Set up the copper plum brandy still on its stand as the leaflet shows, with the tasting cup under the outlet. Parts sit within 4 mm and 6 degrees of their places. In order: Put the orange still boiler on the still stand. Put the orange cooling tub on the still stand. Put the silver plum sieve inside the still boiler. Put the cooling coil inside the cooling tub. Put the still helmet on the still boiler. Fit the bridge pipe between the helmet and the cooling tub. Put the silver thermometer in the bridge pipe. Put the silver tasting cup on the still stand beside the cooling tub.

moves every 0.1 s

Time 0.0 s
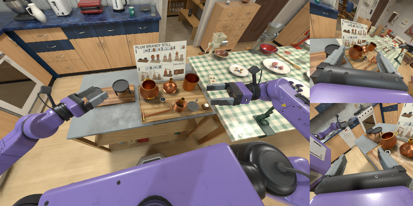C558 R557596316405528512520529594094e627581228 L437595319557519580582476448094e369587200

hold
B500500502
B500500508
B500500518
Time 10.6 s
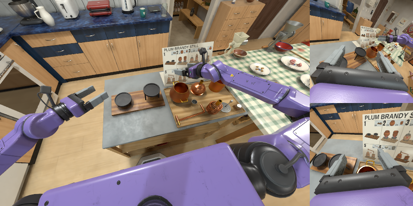C558 R539613377454555570584501555094e624577279 L437595319557519580582476448094e369587200

R517538478474506482500
R518530476476506484500
R517524475478506486500
R514519475480505489500e497501507 Le500500499
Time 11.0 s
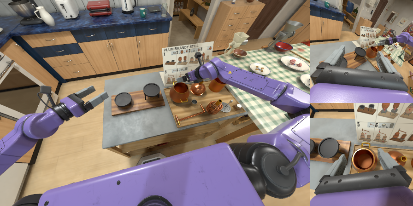C558 R545623369470579554587499549094e623576282 L437595319557519580582476448094e369587200

R512515477482504491500
R510512479485503493500
R507508484488502494500
R505505488492501496500
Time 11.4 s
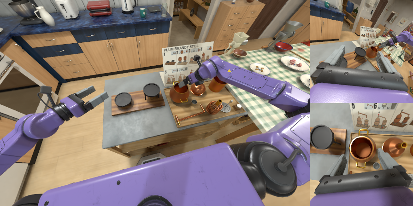C558 R548627362479589541589500546094e622576283 L437595319557519580582476448094e368587200

R503502493495501497500
hold
hold
hold
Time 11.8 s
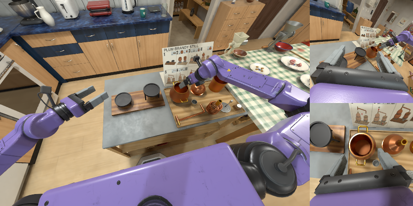C558 R549628361481590538589500546094e622576284 L437595319557519580582476448094e369587200

R498510503500500500486
R496521506500500501467
R494533510
R493539513500500501461 L500500500
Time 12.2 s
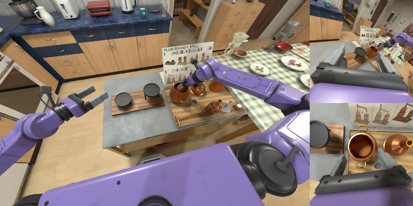C558 R547635363480590538589500546094e621577286 L437595319557519580582476448094e369587200

R493540514500500500500
R493538513e489510516
R493533512e490512514
R494528510e491511512
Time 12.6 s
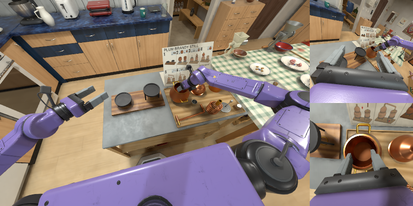C558 R545647368480590538589500546055e617580291 L437595319557519580582476448094e369587200

R496517507e494506508
hold
R500502501
R500500500
hold
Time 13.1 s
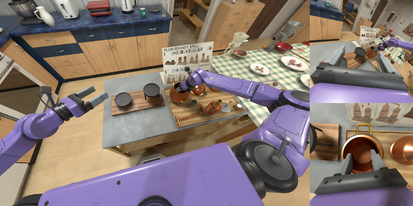C558 R544651369480590538589500546055e615581293 L437595319557519580582476448094e369587200

hold
R500500503 L490495500500499500500
R499500505500500500539 L480490500500498500500
L467483499500496500500
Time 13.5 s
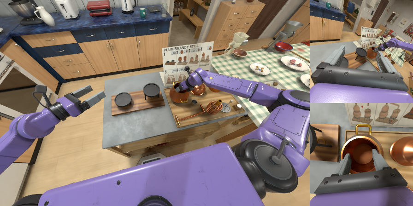C558 R544651370480590538589500546073e615581293 L433593319555519581583476449094e369589198

R498498502 L460479499500495500500
L460479499500495500500
R499496501 L467483499500496500500
R499488501 L479489499
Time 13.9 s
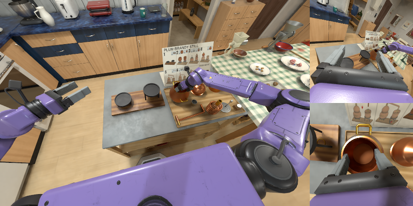C558 R544651370480590538589500546076e615581294 L421587318551519584585476454094e372595193

R498477500
R493459499
R486446497
R476439495
